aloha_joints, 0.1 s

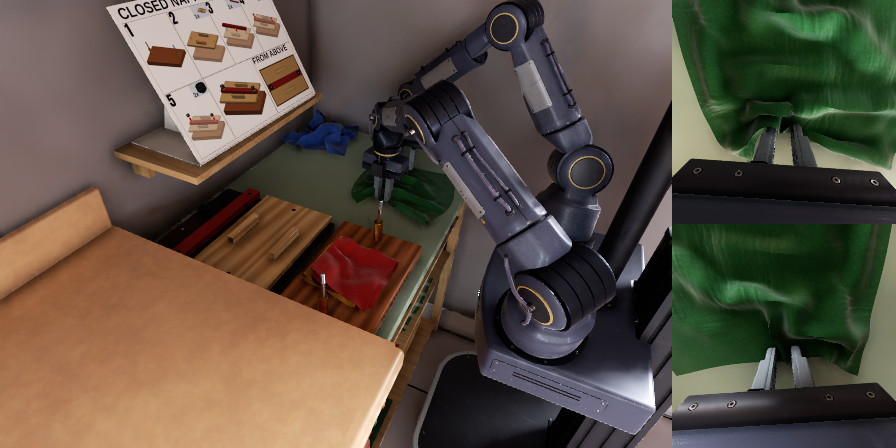R joints -12 39 -37 94 0 46 -108, 486 -336 14, 0 -5 -100, 100 3 0, 18. L joints -33 68 11 63 -29 66 -44, 488 -151 15, 0 0 -100, -99 15 0, 18. Torso joints 438. Base. Camera 161 797 680, 35 -71 -61, -89 -45 1
[-0.584, 1.188, 0.199, 1.097, -0.498, 1.147, -0.768, 0.16, -0.212, 0.684, -0.637, 1.637, 0.002, 0.801, -1.893, 0.16, 0.438, 0.000, 0.000, 0.000]

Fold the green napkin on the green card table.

[-0.584, 1.190, 0.195, 1.100, -0.502, 1.138, -0.766, 0.16, -0.210, 0.687, -0.637, 1.638, 0.002, 0.799, -1.892, 0.16, 0.437, 0.000, 0.000, 0.000]
